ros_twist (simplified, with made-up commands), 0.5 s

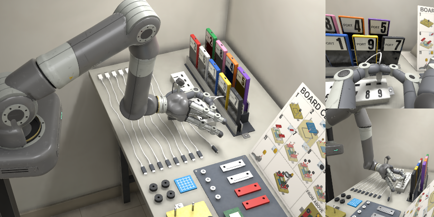R 654 274 86, 97 15 -18, 15 -99 2, 0, tips 0 -12 158, 30 127 155, 0 7 160, -30 122 159. Base. Camera 361 -1024 1251, 7 74 -67, 100 -9 1

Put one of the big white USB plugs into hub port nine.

twist: {linear: {x: 0.001, y: -0.001, z: -0.024}, angular: {x: 0.01, y: -0.01, z: 0.02}}
gripper: {position: 0.000}
thumb: {thumb_x: 0.000, thumb_y: 0.000, thumb_z: 0.000}
index: {index_x: 0.000, index_y: 0.000, index_z: 0.000}
middle: {middle_x: 0.000, middle_y: 0.000, middle_z: 0.000}
ring: {ring_x: 0.000, ring_y: 0.000, ring_z: 0.000}
cmd_vel: {linear: {x: 0.000, y: 0.000}, angular: {z: 0.000}}
